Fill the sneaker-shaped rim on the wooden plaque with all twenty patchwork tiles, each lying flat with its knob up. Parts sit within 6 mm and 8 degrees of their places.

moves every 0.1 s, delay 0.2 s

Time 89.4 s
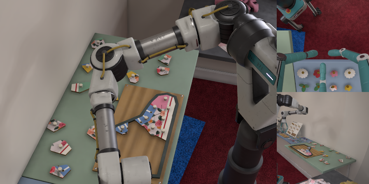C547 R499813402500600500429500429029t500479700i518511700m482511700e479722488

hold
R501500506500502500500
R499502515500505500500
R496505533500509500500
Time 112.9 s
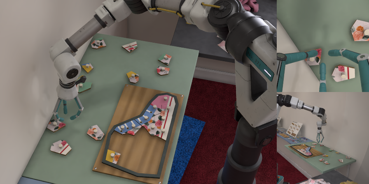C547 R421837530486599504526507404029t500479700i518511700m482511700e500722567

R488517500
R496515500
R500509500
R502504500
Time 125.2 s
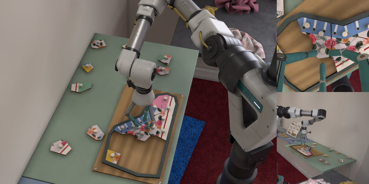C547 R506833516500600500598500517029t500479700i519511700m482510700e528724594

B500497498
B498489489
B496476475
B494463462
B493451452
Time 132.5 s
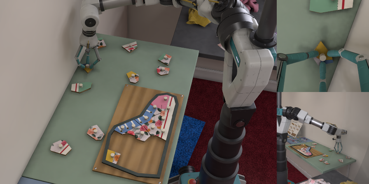C547 R442849618488599503413488548019t500485700i514508700m486508700e533761638

Rt500506500i495497500m505497500
Rt500502499i497498499m503498499
Rt500505497i492495496m509495495
hold
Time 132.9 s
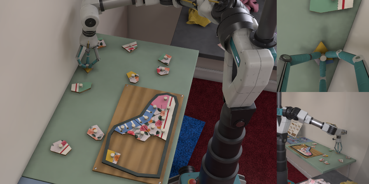C547 R442849618488599503413488548011t500490700i511506701m489506701e533761638

Ri493497497m508496497
hold
hold
R498492501
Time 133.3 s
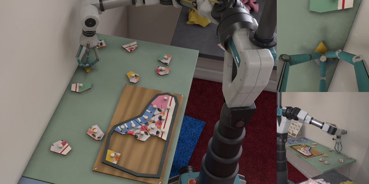C547 R442849618488599503413488548010t500490699i510506699m490506700e533761638

R498481500
R500472495500500499500
R504470486
R509475470499500498500
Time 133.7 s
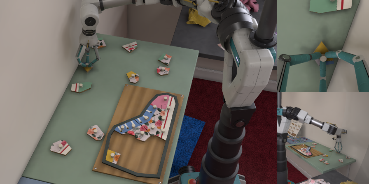C547 R442845618488599503413488549010t500490699i510506699m490506700e534759639

R514482455
R519489440499502497500
R523494430499504497500
R525497424498509497500
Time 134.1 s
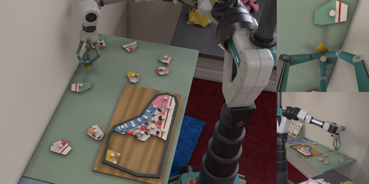C547 R446837607490599503413490549010t500490699i510506699m490506700e533758639

R526499422498513497500
R526500422498517497500
R526501422497520496500
R526501422497522497500
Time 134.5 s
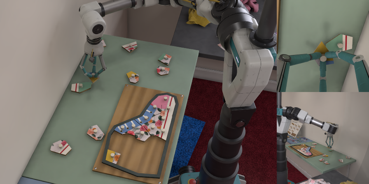C547 R454835582493600502419493558010t500490699i510506699m490506700e528762634

R526501422497523497500
R526501422498523497500
R526502422498523496500t500504499i492497497m507495497e473527453
R526503422499522496500e474529448
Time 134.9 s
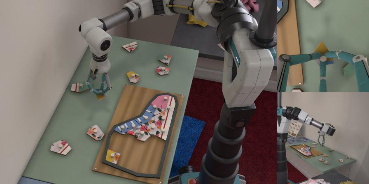C547 R465835551496600501438497579010t500490699i510506699m490506700e519769623

R525504423499522497500e475526445
R523505430499520498500e475514450
R520506440499518499500e478508456
R515509456499513500500e486508466
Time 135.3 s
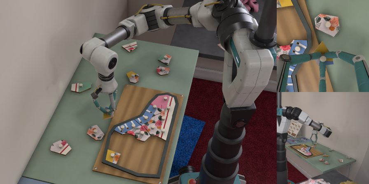C547 R473835528500600500458500591010t500490699i509506699m489505700e511778606

R510515471499509500500
R505520486
R501522495
R499517500
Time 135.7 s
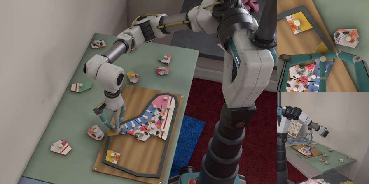C547 R478838513500600500472500596010t500490699i509506699m489505700e508780597

Ri494497498m509497497
R499504501500500500500
hold
hold
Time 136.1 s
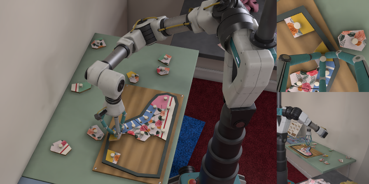C547 R478843512500600499472501596010t500490699i510506699m490506700e509782597

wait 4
R499501500
hold
hold
R500504500500499500500
R500507500500498500500
R500511500
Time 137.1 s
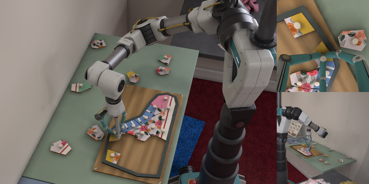C547 R478843512500600500472500596010t500490699i510506699m490506700e508782597

R499512500
R498511501
R497508502
hold
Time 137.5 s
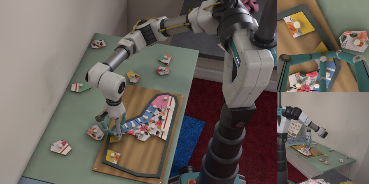C547 R479846512500600500471500596010t500490699i510506699m490506700e509783597

R497504502t500503499i495497498m506496497
R498503502t500501500i498499499m502499499
Rt500499500i501500500m499500500
Rt500499500i501501500m499501500
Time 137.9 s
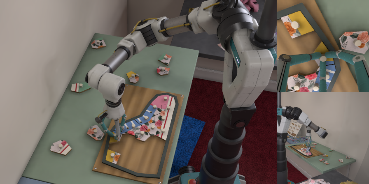C547 R478847512500600500471500596010t500490699i510506699m490506699e509783597

Rt500498500i502501500m498501500
Rt500498500i502502500m498502500
Rt500495500i504502500m496502500
hold
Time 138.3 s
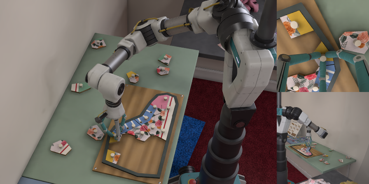C547 R478847512500600500471500596015t500487699i512507699m487507700e509783597

Rm498501500
Rt500499500
Rt500499500
hold
hold
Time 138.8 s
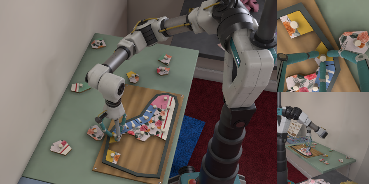C547 R478847512500600500471500596023t500482699i515509699m484509700e509783597

R499492501t500497500i503502500m497501500
R498482500
R492475499m498501500
R483476497
R467482494501500501500
R451489490
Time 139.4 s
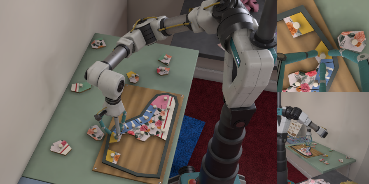C547 R476840512500600500471500596029t500479699i518511700m482510700e507780597

R436495487501500502500
R425498485e476484458
R420499484501500503500e476482453
R419500484e477480448
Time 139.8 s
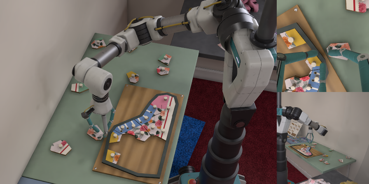C547 R460837509499600501471499596029t500479699i518511700m482510700e500775587

R425502485500499503500
R435504488500499503500
R451512491
R467518495
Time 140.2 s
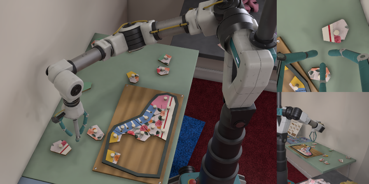C547 R432837503497600501470498596029t500479699i518511700m482510700e492768570

R482522498
R491519500
R496513500
hold
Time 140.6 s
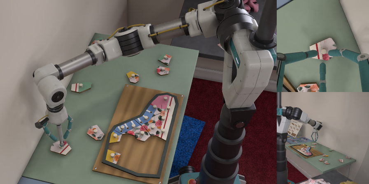C547 R424841501496600502470497595029t500479699i518511700m482510700e491766562

hold
hold
R499502501
hold
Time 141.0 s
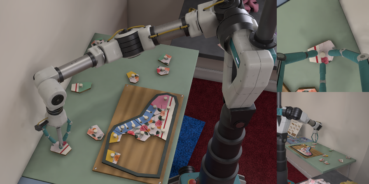C547 R423843501495600501470497595029t500479699i518511700m482510700e491767562

R499506501
R499512502
R499517502t500502499i497498499m503499499
R499518501t500505499i493496498m508496498
R499514501t500501500i498499500m502499500
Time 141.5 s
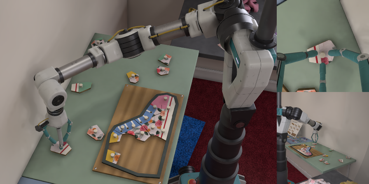C547 R424847502495600501470497595026t500480699i517510699m483510699e492768562

R498509501t500504499i495497498m505497498
R498505501t500498501i503502501m496502501
hold
hold
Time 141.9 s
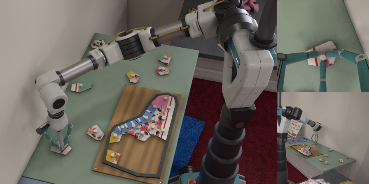C547 R424849502495600501470497595018t500483698i513507698m488507698e492769561

Rt500504501i497498501m503498501
Rt500505500m504498500
Rt500506500m504498500
Rt500506500i495497500m505497500
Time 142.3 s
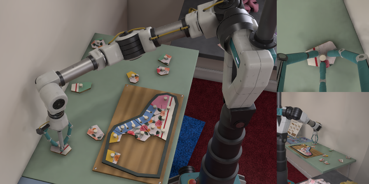C547 R424849502495600501470497595018t500485700i514508700m487508700e492769561

Rt500506500i495497500
Rt500506500i495497500m504497500
Rt500504498i496497498m504498498
Rt500506497i492495496m508495496
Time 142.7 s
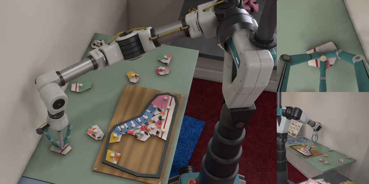C547 R424849502495600501470497595011t500489700i511506701m489506700e492769561

hold
hold
Ri493496497
hold
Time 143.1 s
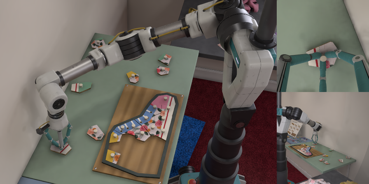C547 R424849502495600501470497595009t500490699i510506700m490506699e492769561

hold
R498491500
R500481500
R505472501
R515471502500499499500
R530475502500497499500
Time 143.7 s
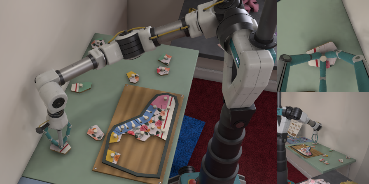C547 R424845502495600501470497595009t500490699i510506699m490506699e492767563

R545480503500495498500e508510530
R561488503500493498500
R571493504500492498500
R577497504500492498500
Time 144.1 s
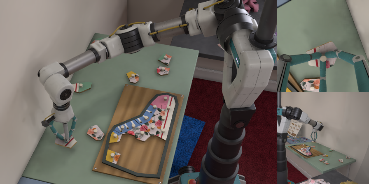C547 R435837502495600501467497594009t500490699i510506699m490506699e494769574

R579499504500491497500
R580500504500491497500
R580501504500491497500e510507520
R580502504500492497500e508505516
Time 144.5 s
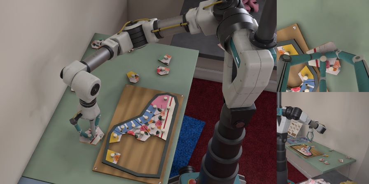C547 R464834503496600501456498590009t500490699i510506699m490506699e499775586

R580502504500492497500e504499512
R580503504500492497500e502498507
R578504504500491497500i492497497
R571505503500492497500
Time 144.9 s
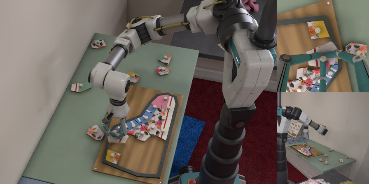C547 R488835504497600500449498586009t500490699i510506699m490506699e502775593

R561506503500493497500e497501492
R544510502500495498500e495499491
R529515502
R515520502
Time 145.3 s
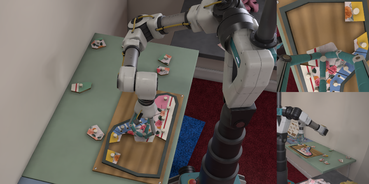C547 R512836504499600500441499581009t500490699i510506699m490506699e503775595

R506522501
R501517501
hold
Ri493496497m508497497
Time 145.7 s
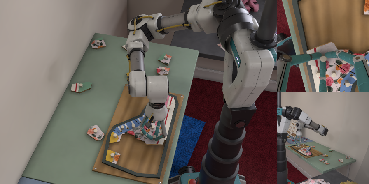C547 R518842505500600500440500580009t500490699i510506699m490506699e504777595

hold
hold
R499504501500496500500
R499507501500493500500
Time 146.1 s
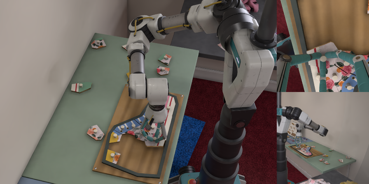C547 R518843505500600500440500580009t500490699i510506699m490506699e505778595

R499510500
R499512501
R500511502
R502508504
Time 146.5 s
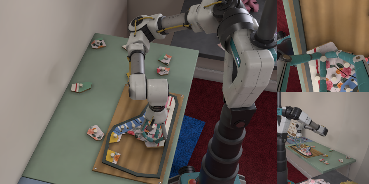C547 R518845505500600500435500576009t500490699i510506699m490506699e505778595

R502505504
R501504503t500503499i494497498m505497498
Rt500501500i498499500m502499500
Rt500499500i501500500m499500500
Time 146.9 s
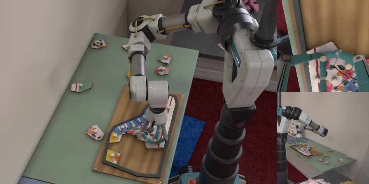C547 R519847505500600500435500576009t500490699i510506699m490506699e506778596

Rt500499500i501501500m499501500
Rt500498500i502501500m498501500
Rt500498500i502501500m498501500
Rt500494500i505503500m496502500
hold
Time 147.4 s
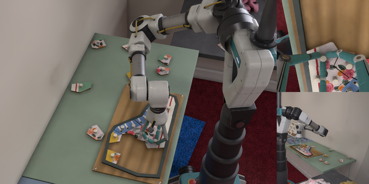C547 R519847506500600500435500576014t500488699i512507699m488507699e506778596

hold
Ri501500500
Rm499500500
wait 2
R499492501t500497500i503501500m497502500
R499482502500499500500
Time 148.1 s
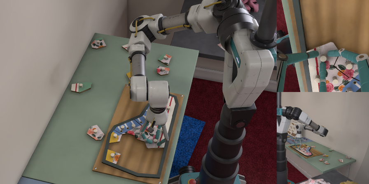C547 R519847506500600500435500576023t500483699i516509699m484509699e506778596

R498475507t500497500i501501500m498501500
R497475517
R494482533
R493489549
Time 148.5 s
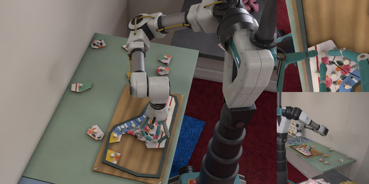C547 R518839508499600500435499576029t500479699i518511699m481511700e504775597

R493495565
R494497574
R496498580
R499499582500500499500
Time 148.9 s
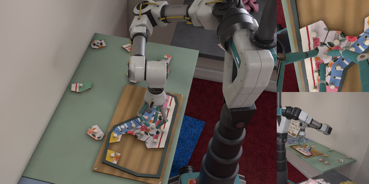C547 R517837526499600500435499576029t500479699i518511699m481511700e513767618

R502499581
R504500581
R507500580
R509501580
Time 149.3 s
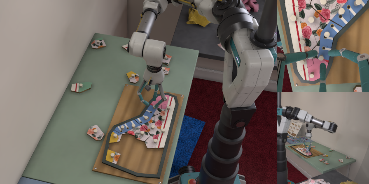C547 R518836557500600500435500576029t500479699i518511699m481511700e535753642

R513502580
R515502580
R518503579
R519503578
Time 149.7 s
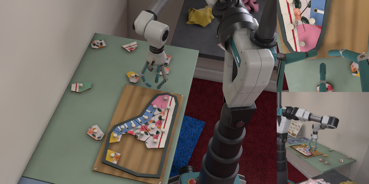C547 R522836580500600500435500576029t500479699i518511699m481511700e562735654

R520504571e567448501
R519506562
R514511546
R510518531
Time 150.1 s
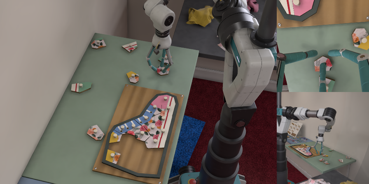C547 R529837604500600500434500575029t500479699i518511699m481511700e583719656

R505520516
R501519507
R499513503
hold
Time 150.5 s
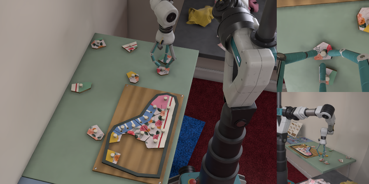C547 R532842612500600500434500576029t500479699i518511699m481511700e586716655

hold
hold
R499508501
R498514502t500502500i499499500m502499500
R498518502t500504499i495497499m505497499
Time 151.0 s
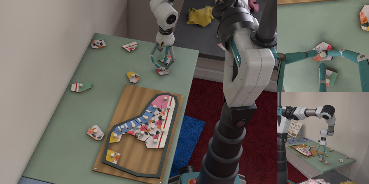C547 R532844612500600500434500576029t500479699i518511699m481511700e585717655

R498516502t500502500i499499500m502499500
R499511502t500503499i496497499m504498499
R499507501t500499501i502501501m499501501
hold
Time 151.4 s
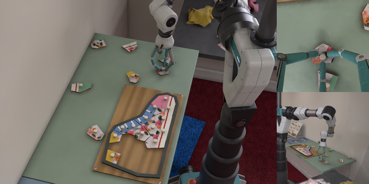C547 R532848613500600500435500576023t500482699i515509699m485509699e582720656

hold
hold
Rt500504500i497498500m503498500
Rt500506500i495497500m505497500
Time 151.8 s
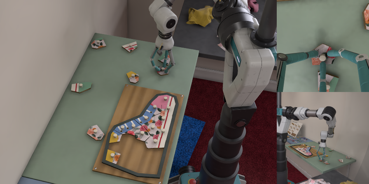C547 R532849612500600500435500576025t500481700i517509700m484509700e581720656

Rt500506500i495497500
Rt500506500i495497500m505497500
Rt500506500i495497500m505497500
Rt500502500i495497500m505497500
